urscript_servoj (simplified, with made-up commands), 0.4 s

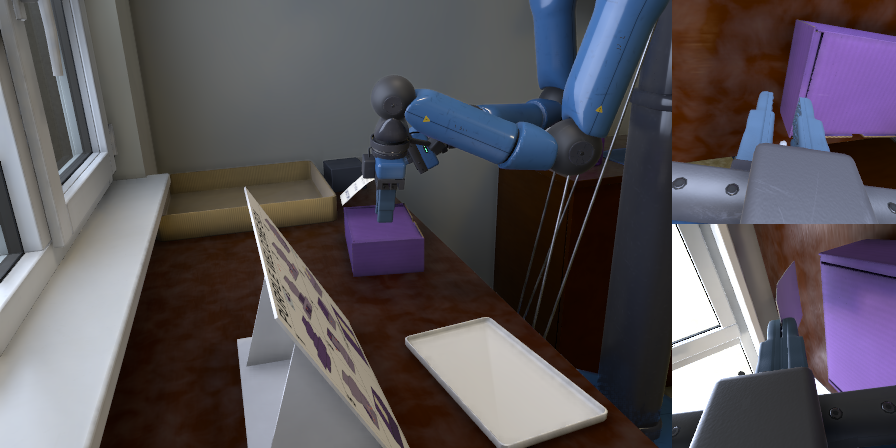R joints -33 -20 117 -43 -44 138, 474 -86 171, 90 3 -43, -43 -2 -90, 0. L joints -3 9 106 13 -110 9, 492 149 151, 7 -21 -98, 1 -98 21, 20. Torso joints 718. Base. Camera 596 1161 503, -1 -94 -34, -100 3 -5
right: servoj([-0.5725, -0.3551, 2.0350, -0.7420, -0.7609, 2.4050])
right: rq_move(254)
left: servoj([-0.0509, 0.1571, 1.8448, 0.2196, -1.9120, 0.1497])
left: rq_move(200)
set_torso([0.718])
set_base([0.000, 0.000, 0.0000])

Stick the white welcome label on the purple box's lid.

right: servoj([-0.8322, -0.3095, 1.9657, -0.9399, -0.9404, 2.6688])
right: rq_move(253)
left: servoj([-0.0519, 0.1567, 1.8455, 0.2194, -1.9120, 0.1507])
set_base([0.000, 0.000, -0.0002])
